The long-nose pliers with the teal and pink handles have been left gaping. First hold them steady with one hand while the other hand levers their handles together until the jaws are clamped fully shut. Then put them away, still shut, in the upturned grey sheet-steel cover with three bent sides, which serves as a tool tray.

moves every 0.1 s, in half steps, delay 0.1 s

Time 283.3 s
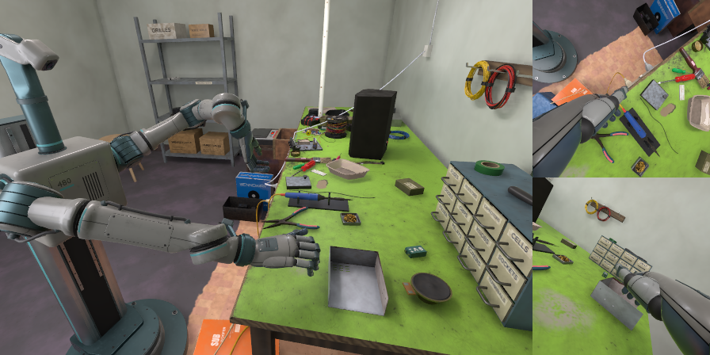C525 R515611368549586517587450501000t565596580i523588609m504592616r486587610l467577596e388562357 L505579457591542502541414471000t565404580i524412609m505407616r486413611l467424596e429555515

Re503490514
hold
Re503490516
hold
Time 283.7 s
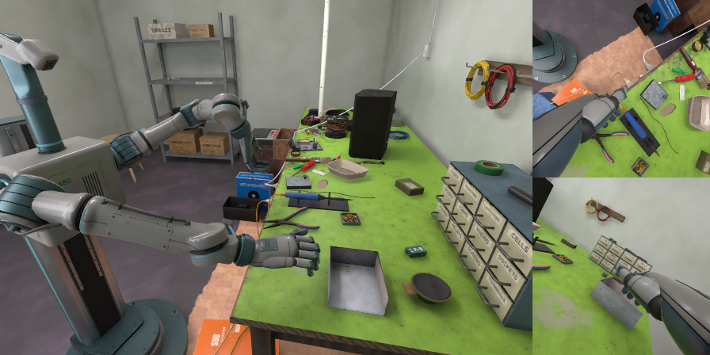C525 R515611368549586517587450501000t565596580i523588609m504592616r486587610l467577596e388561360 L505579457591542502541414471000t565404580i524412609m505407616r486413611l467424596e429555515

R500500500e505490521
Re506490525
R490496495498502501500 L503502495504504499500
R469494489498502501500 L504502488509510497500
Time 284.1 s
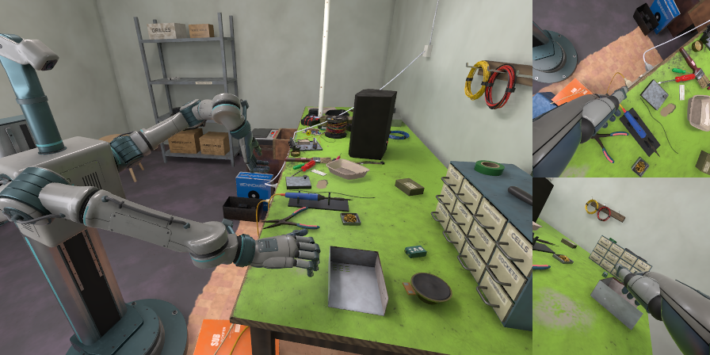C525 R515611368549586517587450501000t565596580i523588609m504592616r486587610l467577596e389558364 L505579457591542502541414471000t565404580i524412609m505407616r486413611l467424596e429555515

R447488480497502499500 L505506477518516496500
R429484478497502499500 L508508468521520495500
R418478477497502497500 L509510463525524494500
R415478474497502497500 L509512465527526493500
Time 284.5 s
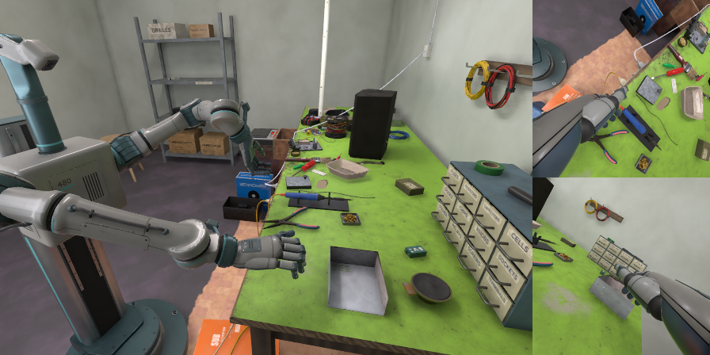C525 R505608364550586514587450500000t565596580i523588609m504592616r486587610l467577596e379554348 L506580452592540496535417457000t565404580i524412609m505407616r486413611l467424596e430554512

R416476471495502497500 L509510465527526493500
R415480474496502499500 L511510465527526493500
R415484474496504499500 L511510465525526494500
R417488473496504499500 L511512465526526495500
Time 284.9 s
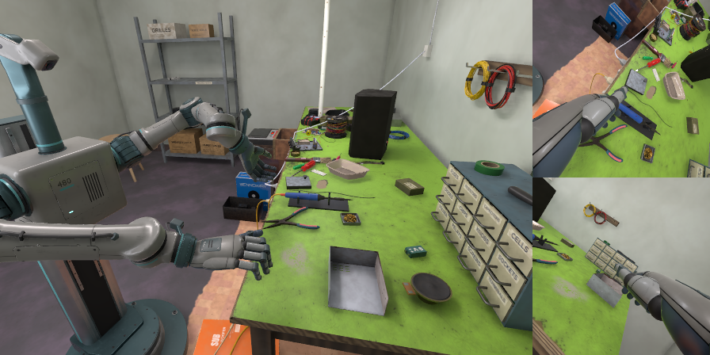C525 R487603358552585510585448500000t565596580i523588609m504592616r486587610l467577596e360556330 L508582444592537486520427435000t565404580i524412609m505407616r486413611l467424596e432552507

R416488471497504499500 L511512465528526495500
R416490471497502499500 L509508465525526494500
R416490471496502499500 L509510465525526494500
R416492471496504499500 L509510465525526494500
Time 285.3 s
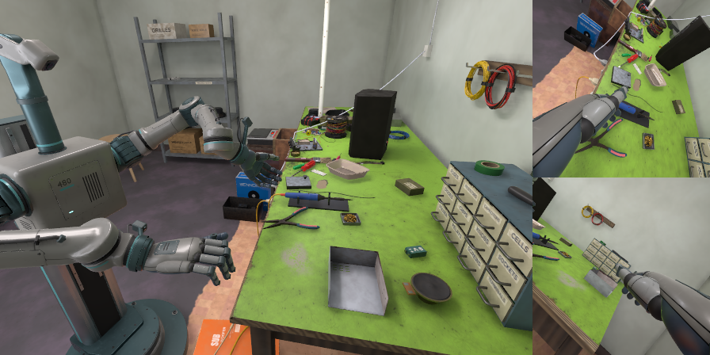C525 R469600351554584506584446499000t565596580i523588609m504592616r486587610l467577596e341556322 L511585435590537475502441419000t565404580i524412609m505407616r486413611l467424596e433551502

R418492469496504499500 L511510465525524494500
R416492469496504499500 L511512465527526493500
R421494472497504499500e411530494 L511510465527526493500
R433496476498504501500e420542495 L511512465525526494500
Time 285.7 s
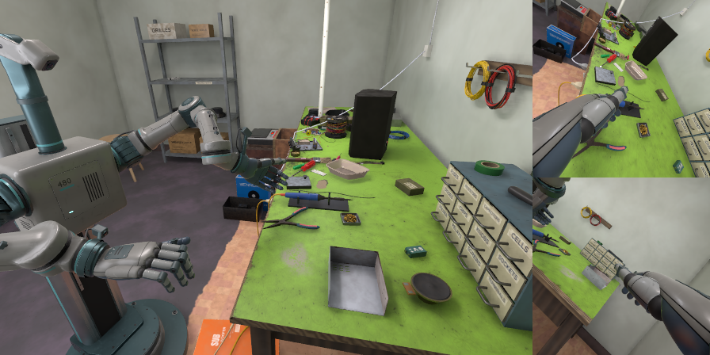C525 R451597345556583501583444499000t565596580i523588609m504592616r486587610l467577596e322558319 L513587427586539466483458411000t565404580i524412609m505407616r486413611l467424596e434550497

R449498481498502501500e441542499 L513512464525526494500
R464500487e456538500 L513512464527526493500
R478500493498500501500 L511510465525524494500
R490500497 L511512465525526494500
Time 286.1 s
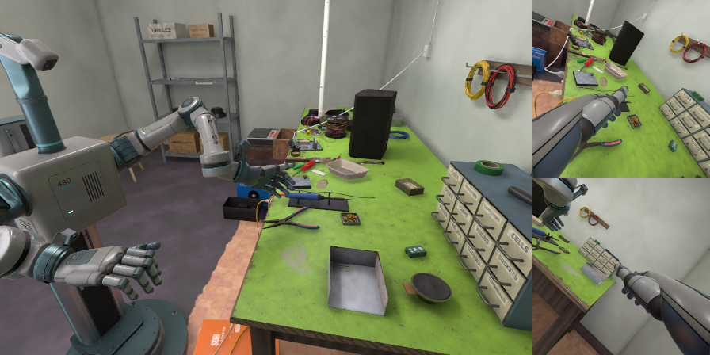C525 R439597341556583499583444498000t565596580i523588609m504592616r486587610l467577596e308568318 L516589419580542458464478409000t565404580i524412609m505407616r486413611l467424596e435550492

L512512466525526494500
L513514464527526493500
L512512462527526493500
L511512463525526494500
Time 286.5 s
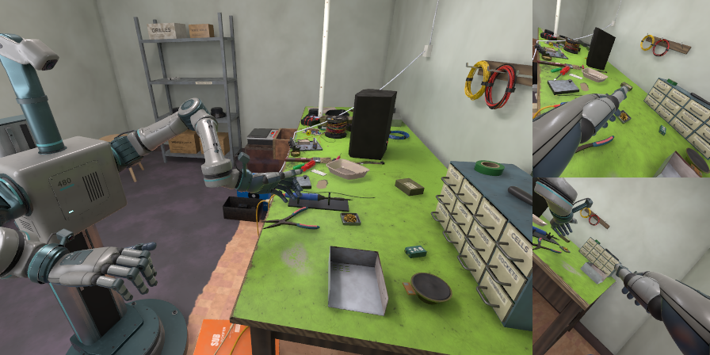C525 R437596341556583498583444498000t565596580i523588609m504592616r486587610l467577596e306569318 L518592411574548452446498416000t565404580i524412609m505407616r486413611l467424596e436550488

L511512465525524494500
R500500500 L512512466525524494500
L511512465526526495500
L511514463526526495500
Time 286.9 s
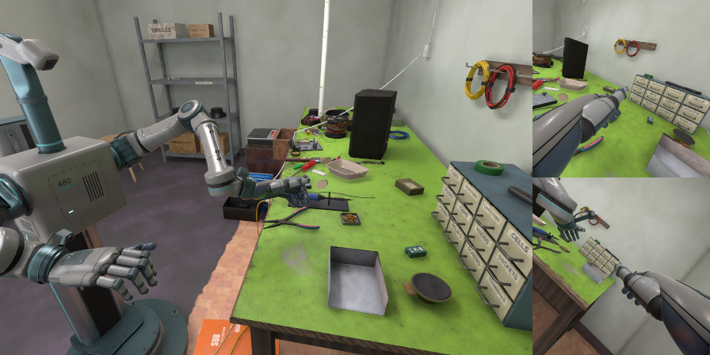C525 R437597340556583498583444498000t565596580i523588609m504592616r486587610l467577596e306569318 L520595403567554449432517429000t565404580i524412609m505407616r486413611l467424596e437551484

L511514463525526494500
L512514462527526493500
L512514462527526493500
L511514463525526494500e506516485
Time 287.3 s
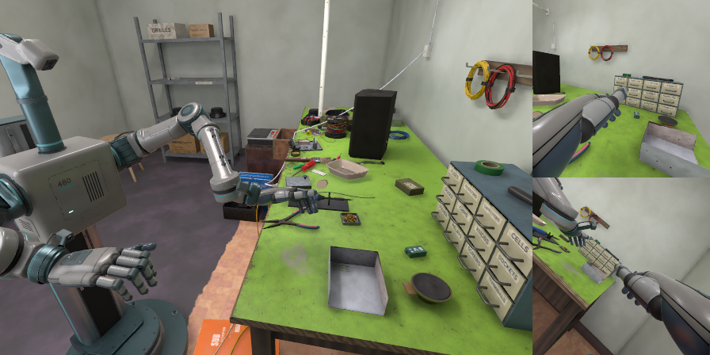C525 R437597340556583498583444498000t565596580i523588609m504592616r486587610l467577596e306569318 L523599394559562449421533449000t565404580i524412609m505407616r486413611l467424596e438553480

L511514465525526494500
L512516462525526494500
L512514462525526494500
L512514460525526494500
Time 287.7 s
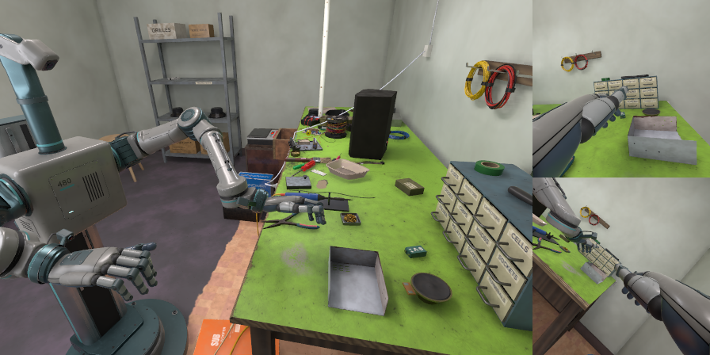C525 R437597340556583498583444498000t565596580i523588609m504592616r486587610l467577596e306569318 L525602386552570451415545473000t565404580i524412609m505407616r486413611l467424596e439556476

L511514463525526494500
L511514463527526493500
L512516462527526493500
L512516460525526494500
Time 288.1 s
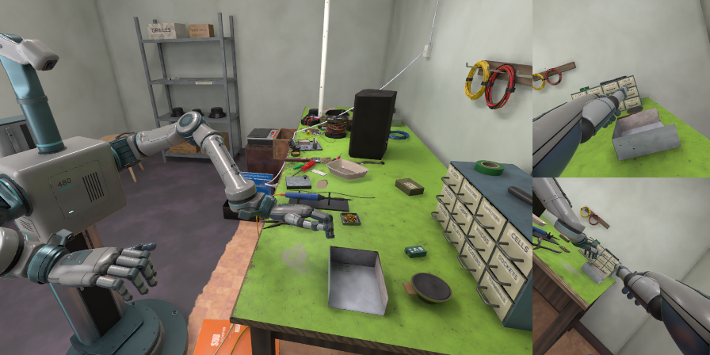C525 R437596340556583498583444498000t565596580i523588609m504592616r486587610l467577596e306569318 L528606378547577456414552500000t565404580i524412609m505407616r486413611l467424596e439558469

L511514463523524494500
L509512470520520495500
L507508477516516497500
L505506484511512496500
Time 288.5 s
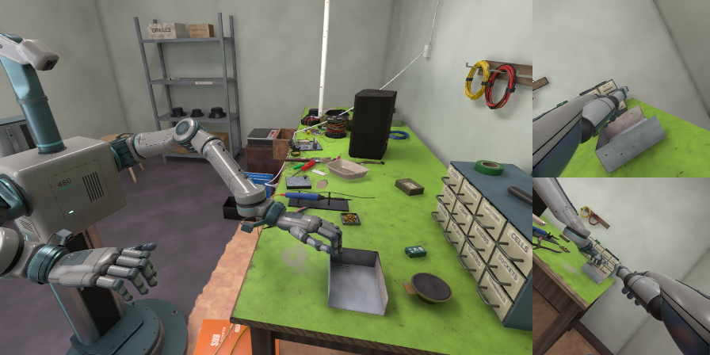C525 R437597340556583498583444498000t565596580i523588609m504592616r486587610l467577596e306569318 L530609370543582463419553524000t565404580i524412609m505407616r486413611l467424596e438561461

L505502490508506497500
L503500495502502499500
hold
hold
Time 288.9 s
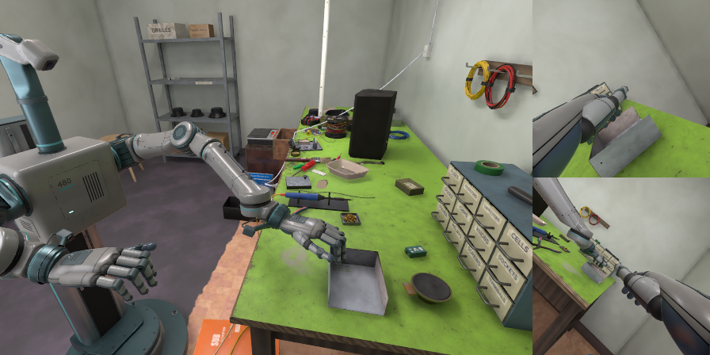C525 R437597340556583498583444498000t565596580i523588609m504592616r486587610l467577596e306569318 L531610368542584465421553532000t565404580i524412609m505407616r486413611l467424596e437563458

L500502500
L503512501503500503500
L506522500504502507500
L508530499503502509500
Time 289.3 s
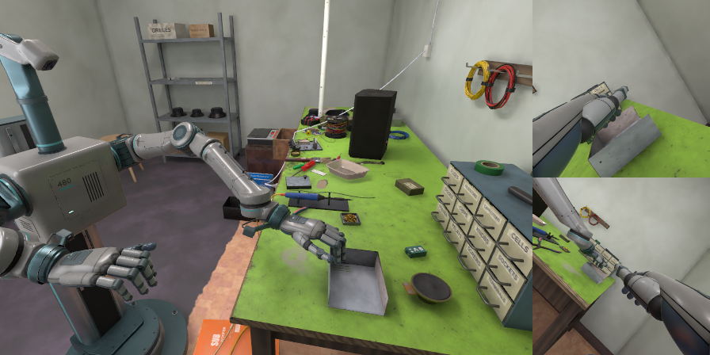C525 R437597340556583498583444498000t565596580i523588609m504592616r486587610l467577596e306569318 L531611368541584466421552532000t565404580i524412609m505407616r486413611l467424596e437563457

L507534502503502508500
L504536501503502503500
L500536500
L492530501
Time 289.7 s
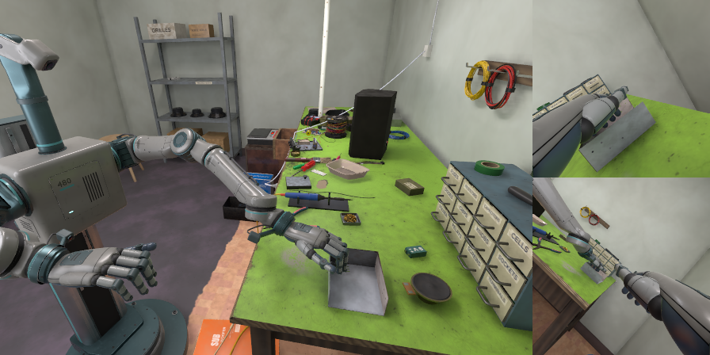C525 R437597340556583498583444498000t565596580i523588609m504592616r486587610l467577596e306569318 L532618368536587467419547535000t565404580i524412609m505407616r486413611l467424596e437568455

L486520503
L485508505
L482502504
L479500505
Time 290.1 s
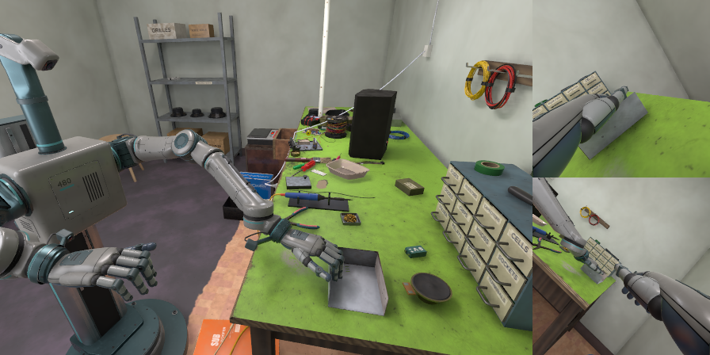C525 R437597340556583498583444498000t565596580i523588609m504592616r486587610l467577596e306569318 L530623369536587468419547535000t565404580i524412609m505407616r486413611l467424596e438568456

L472500505
L463500508
L453500512
L443500513
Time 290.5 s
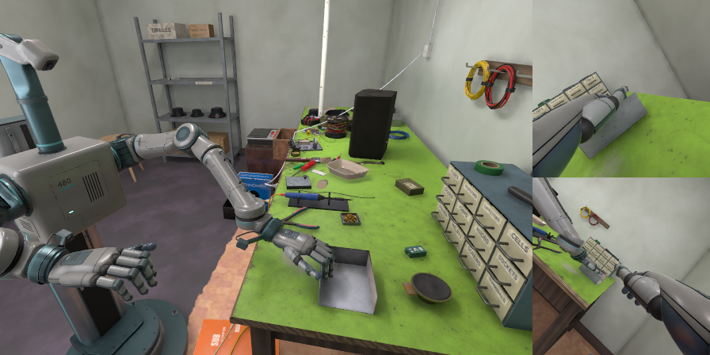C525 R437597340556583498583444498000t565596580i523588609m504592616r486587610l467577596e306569318 L524623370536587467419547535000t565404580i524412609m505407616r486413611l467424596e438564461

L437500513
L435500514501500502500
L431500515e497474535
L431500515
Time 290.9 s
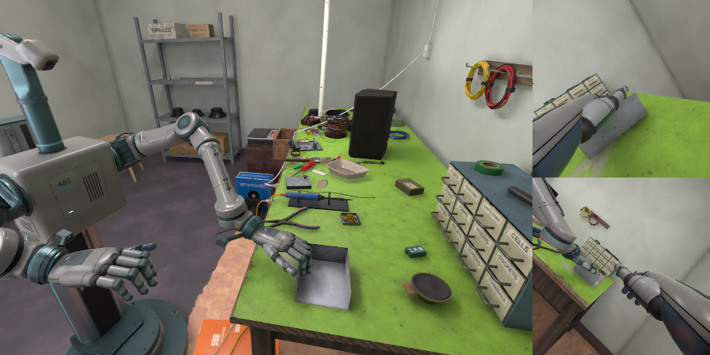C525 R437597340556583498583444498000t565596580i523588609m504592616r486587610l467577596e306569318 L510623373536587467419547535000t565404580i524412609m505407616r486413611l467424596e438557468

L433502514
L437502513
L443502513
L455500511
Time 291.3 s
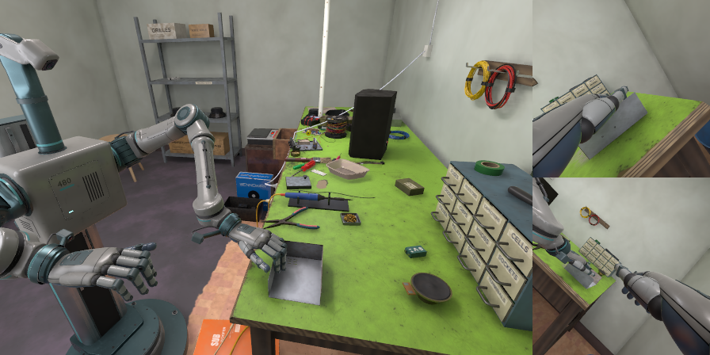C525 R437597340556583498583444498000t565596580i523588609m504592616r486587610l467577596e306569318 L496623376536587467419547535000t565404580i524412609m505407616r486413611l467424596e437552474

L463500508
L474502505
L486500503
L500496500
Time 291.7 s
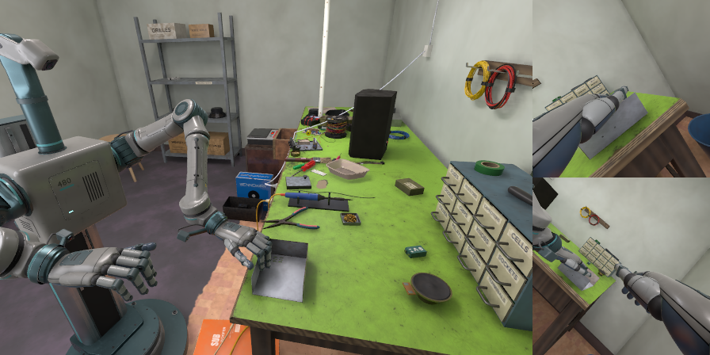C525 R437597340556583498583444498000t565596580i523588609m504592616r486587610l467577596e306569318 L488623378536587467419547535000t565404580i524412609m505407616r486413611l467424596e436549476

L509488497
L513472496e498496507
L512458498
L512446504500506500500
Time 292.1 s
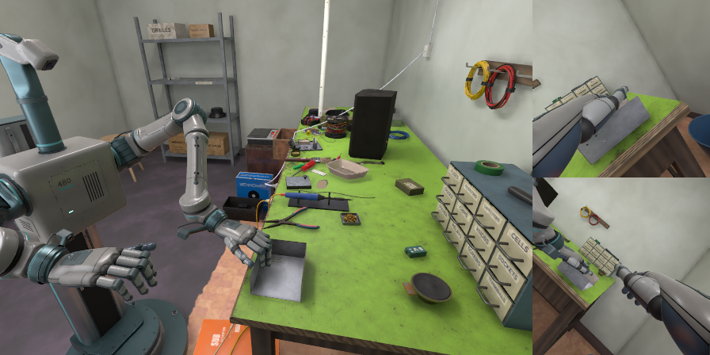C525 R437597340556583498583444498000t565596580i523588609m504592616r486587610l467577596e306569318 L489620377536588468419546535000t565404580i524412609m505407616r486413611l467424596e435548476

L510440511500512500500
L513446519500518500500
L513460521500520500500
L509480514498512501500
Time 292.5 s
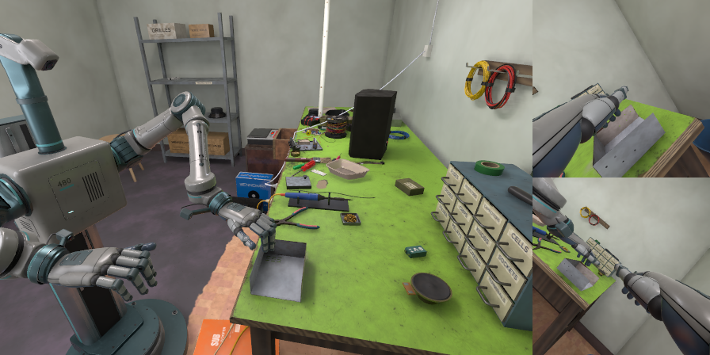C525 R437596340556583498583444498000t565596580i523588609m504592616r486587610l467577596e306569318 L491608379533588465422546542000t565404580i524412609m505407616r486413611l467424596e433544484

hold
L500500500
hold
L500500500500500500500
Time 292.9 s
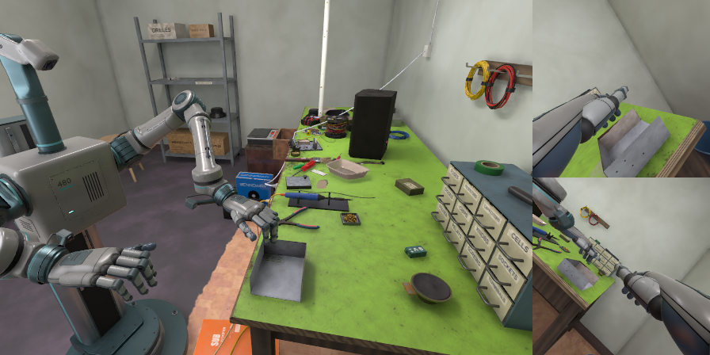C525 R437597340556583498583444498000t565596580i523588609m504592616r486587610l467577596e306569318 L492605381531587463424547546000t565404580i524412609m505407616r486413611l467424596e433544487

Lt506509506i499497504m500504500r500501500
Lt511536523i497492508m500520498r501513499l501504500
Lt495565538i494488509m500539488r502533491l503515498
Lt459583536i493490505m501543478r503544480l510534487
Lt444569519m502533476r504539471l512537479
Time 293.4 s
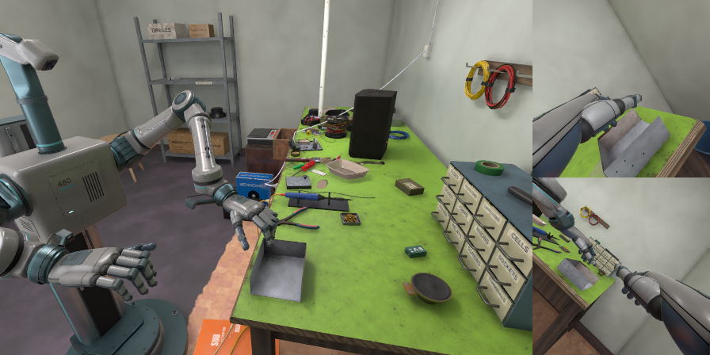C525 R437597340556583498583444498000t565596580i523588609m504592616r486587610l467577596e306569318 L492605381531587463424547546008t574439604i520403618m504429613r487429609l468430596e433544487

Lt455540503i498498499m501517483r503521480l515523482
Lt481519496m501507491r502507490l508507490
Lt493508498m500503496r501502496l502502495
Ri500501501 Lt496504499r500503496l502501496
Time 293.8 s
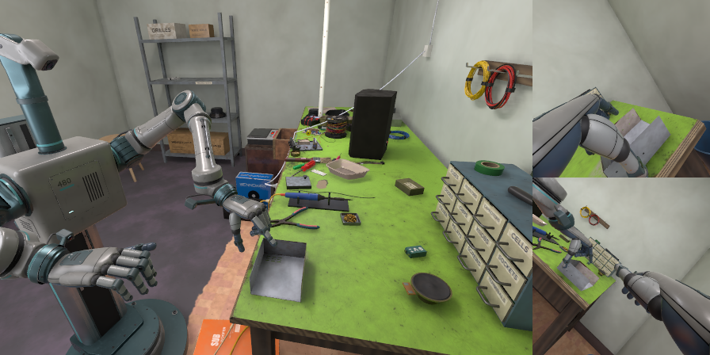C525 R437597340556583498583444498000t565596580i523588609m504592616r486587610l467577596e306569318 L492605381531587463424547546061t518506623i516397619m506462589r491466583l480466576e433544487

Rt499501499i501506501m500504501r500501500 Lt498501499r500501497
Rt497504497i502525500m500519501r500509502l499503501 Lr500501497l501501498
Rt495506496i502538494m500537496r498528500l497516501
Rt495505496i502538486m500542488r497540491l495530496
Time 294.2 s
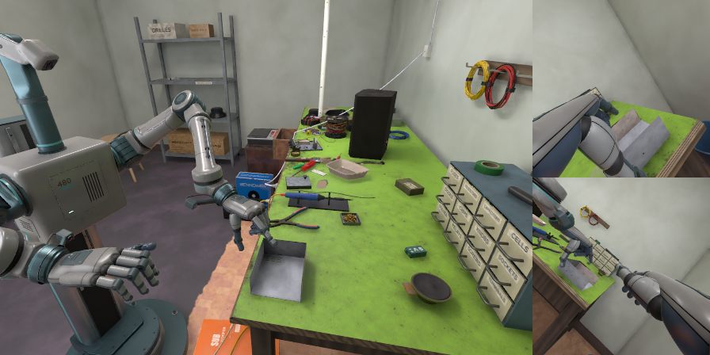C525 R437597340556583498583444498000t564597579i524598611m504599617r486590611l467577596e306569318 L492605381531587463424547546064t515510622i516397619m506464587r491468579l481467572e433544487

Rt493505497i502523486m500533484r498537486l495532490
Rt495503499i501509492m500519486r499523486l497524487
Rt499501500i501506494m500507493r499511491l499511492
Rt500498502i501500500m500495504l500504496
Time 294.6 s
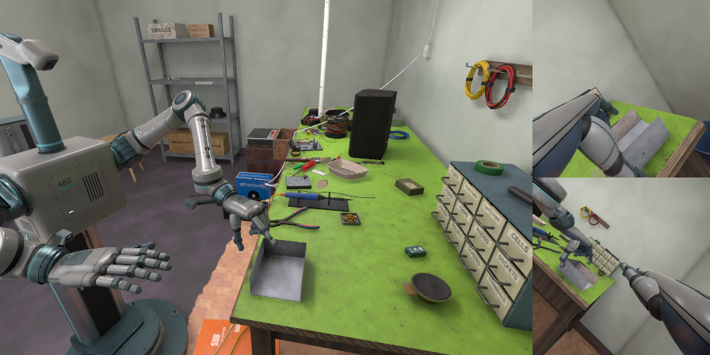C525 R437597340556583498583444498022t557604574i526636597m504645602r483635600l461613588e306569318 L492605381531587463424547546064t516510622i516397619m506464587r491468578l481468571e433544487

Rt499492509i502491508m500457523r501482514l500495505
Rt493485515i502479517m501407509r504430520l504463518
Rt484481516i501477517m501398472r508398488l514428505
Rt479485510m501432453r507416458l518425476
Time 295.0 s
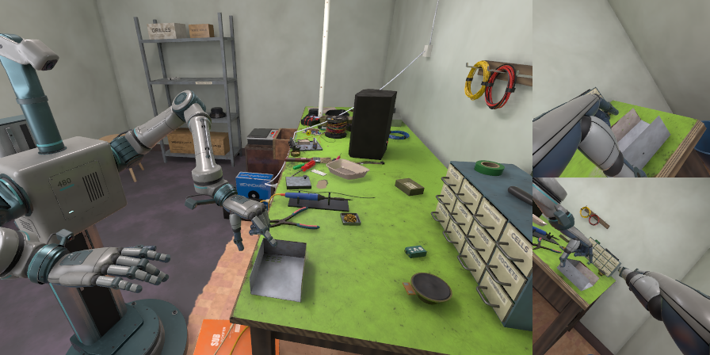C525 R437597340556583498583444498002t554596584i528627605m505598624r484611614l462605595e306569318 L492605381531587463424547546064t516510622i516397619m506464587r491468578l481468571e433544487

Rt486490504i500491505r505460458l507452466
Rt493495501l508484476
Rt498497501m500498494r501498491l505498492
Rr500499494l503499493 L501496502t500493500i500505501
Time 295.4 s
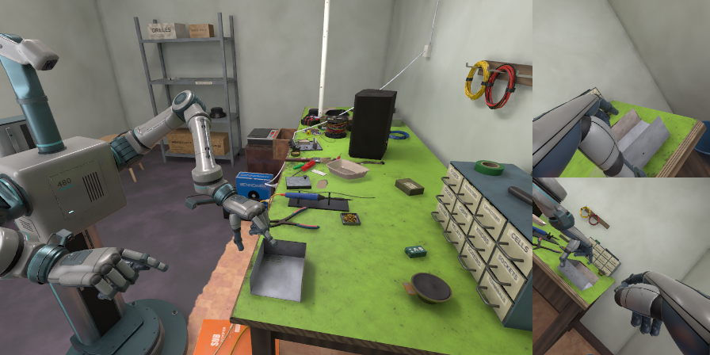C525 R437597340556583498583444498000t533580594i529611616m506530578r492527575l479530571e306569318 L492605381531587463424547546064t516510622i516397619m506464587r491468578l481468571e433544487

Rt500498500r500499497l502499495 L508484512502504499500t499487500i499511503
Rt500499500r500499498l501500497 L514472523505508496500t499488499
Rl501500499 L523472530511514494500t500489494i500508500
L526480533516522490500t500489487i500512491
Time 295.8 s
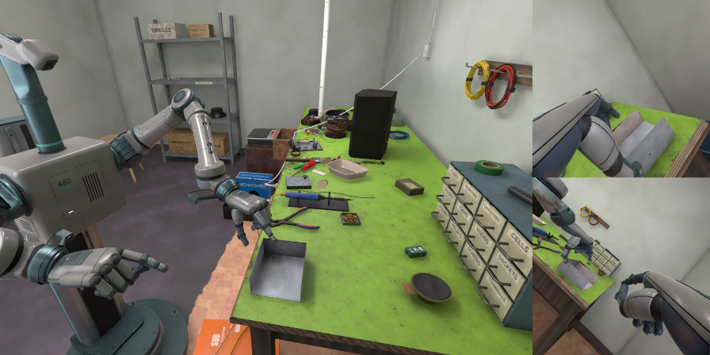C525 R437597340556583498583444498000t533578594i529610616m506529575r492526569l481529565e306569318 L494602383531588463426547549048t515498622i515406621m506464587r491468578l481468571e431542490

L527486531517528488500t501490487i501513484
R501500502 L527492531518528490500t501488489i501510485
R504500511501502504500 L527494531520528489500t502488494i502509492
R507502521504502505500 L527494529519528487500t501493498i501502500
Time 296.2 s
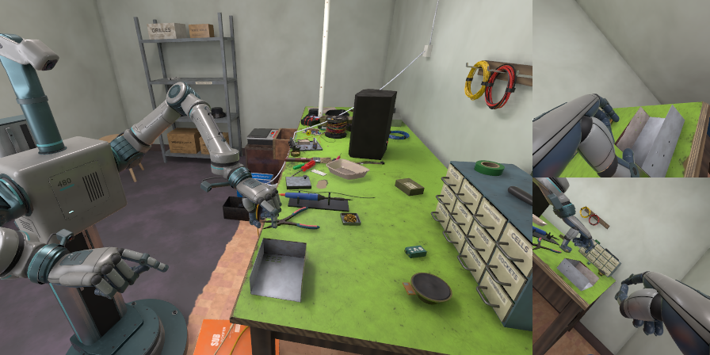C525 R438596341556583498583444498000t533578594i529610616m506529574r492526569l481529564e306569318 L499599391532589468441545567027t516484607i516421608m506464587r491468578l481468571e427536490

R513504533504502507500 L529494528517528488500t500493498i501508497m500500498r500501498l501500498
R517504543504502507500 L527496531518526490500t500497499i500505499m500499500r500501500l501500500e483480457
R518504547505502509500 L527500531520528489500t500493498i501511496m500500498r500501498l501500499e492490463
R515502545505502509500 L525504530518528490500t500501500i500501501m500500501r500500501l501500501e503502478
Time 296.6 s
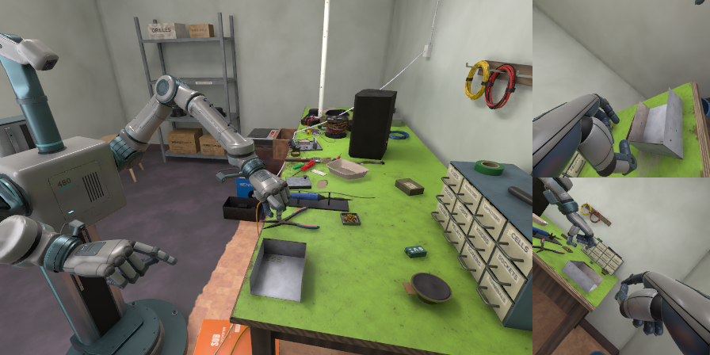C525 R440597347552585500585448495000t533578594i529610616m506529574r492526569l481529564e312563318 L506598397534590474461539583013t517474604i517429605m506464586r491469577l482468570e422529482

R516504547503502509500 L525508532518528490500t500494498i501508497m500501499r500500498l501500499e510510486
R519504549503500509500 L527510531517528488500t500503500i499497501m500500501r500499501l500500501
R518504547505500509500 L527512531519528487500
R517504545505502509500 L528514533519528487500t500504501
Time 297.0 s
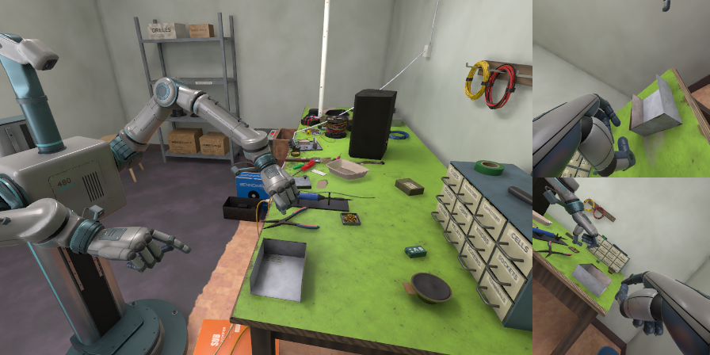C525 R443598358546589502589454493000t533578594i529610616m506529574r492526569l481529564e322554320 L511599404537590479483529594006t517471603i518435603m506464585r492469577l482468570e424531478

R517502545505502509500 L528516533520528489500
R517504545505502509500 L528518533518526490500
R516504547505502509500 L528520533517528488500
R517504545505502509500 L528522533517528488500
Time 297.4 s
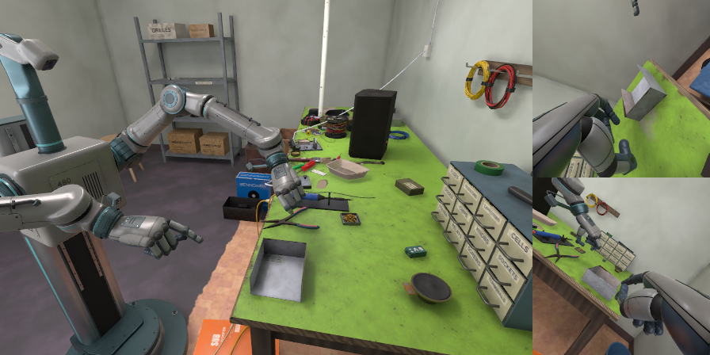C525 R447599368540592505591461490000t533578594i529610616m506529574r492526569l481529564e332547324 L517602411541590484505515599012t517474604i517430605m506464586r492468578l481468571e428537477

R518502547505502509500 L528522533518528490500
R517504545505502509500 L528522533518526490500
R516504541505502509500 L525520530516524490500
R512502534504502507500 L519518525514520491500
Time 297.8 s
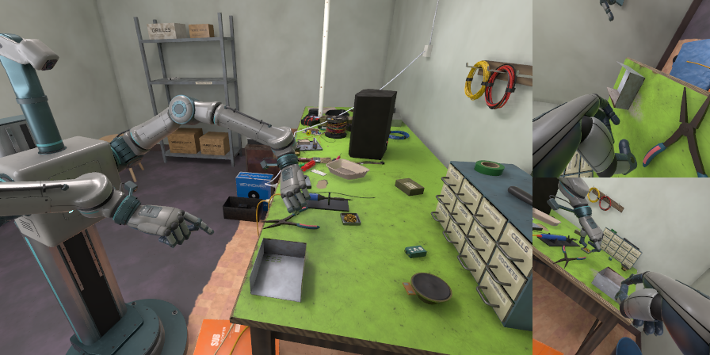C525 R451600378534594508594468487000t533578594i529610616m506529574r492526569l481529564e341542329 L524607419546588486527501596013t517474604i517430605m506464586r492468578l481468571e434545476

R508500525504500505500e522498509 L515512518510516492500
R506500517 L511508513507510496500
L506504506503504497500
R501500502500500500500
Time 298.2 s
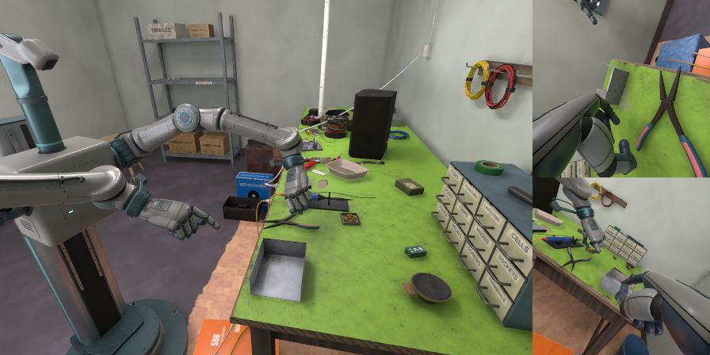C525 R453600384530595511595472486000t533578594i529610616m506529574r492526569l481529564e347540332 L527610423549587488538492592013t517474604i517430605m506464586r492468578l481468571e437551475

hold
hold
L499514498500502500500
L499530498
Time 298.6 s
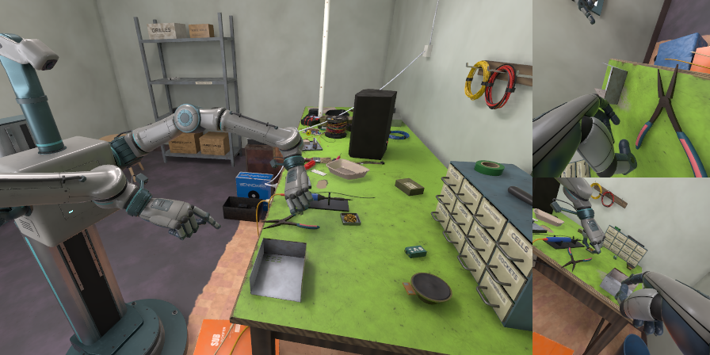C525 R453600384530595511595472485000t533578594i529610616m506529574r492526569l481529564e347540332 L527610423549586488538491592013t517474604i517430605m506464586r492468578l481468571e437551475

L499544498501502502500
L499546498501504502500
L499538498500504500500
L499528498
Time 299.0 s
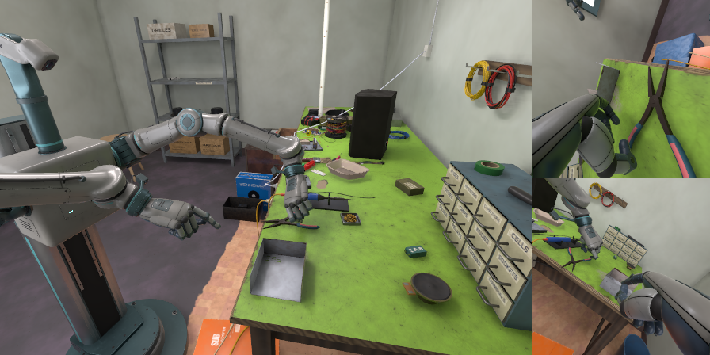C525 R453600384530595511595472486000t533578594i529610616m506529574r492526569l481529564e347540332 L527618423548587487541491591013t517474604i517430605m506464586r492468578l481468571e438555475

L497514499
hold
hold
hold
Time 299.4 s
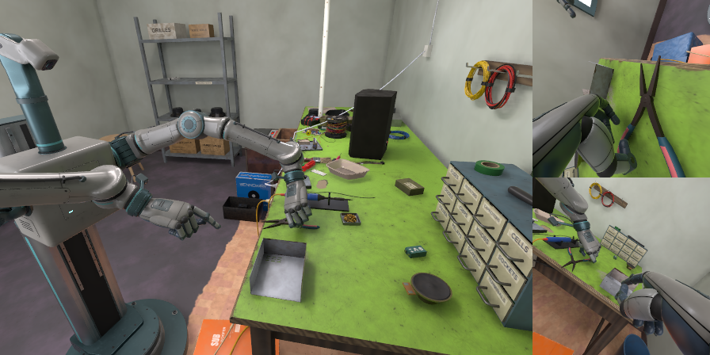C525 R453600384530595511595472486000t533578594i529610616m506529574r492526569l481529564e347540332 L527622423548586486541491591013t517474604i517430605m506464586r492468578l481468571e439556475

L499502498
L501504497500502500500
L501508496500504500500
L501510497
L500510500
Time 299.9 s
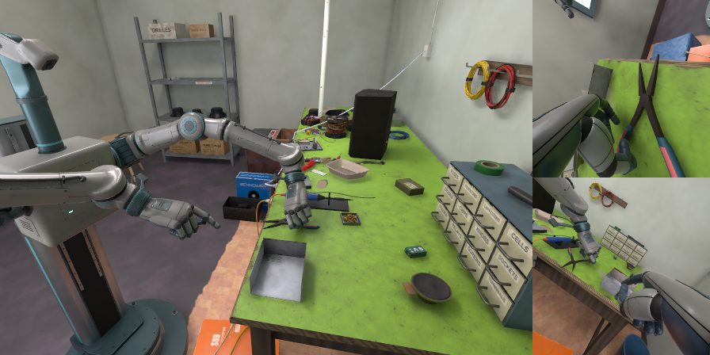C525 R453600384530595511595472486000t533578594i529610616m506529574r492526569l481529564e347540332 L527623422548586486543491590013t517474604i517430605m506464586r492468578l481468571e439557475

L500510500
L500512500
L500512500
L500512500
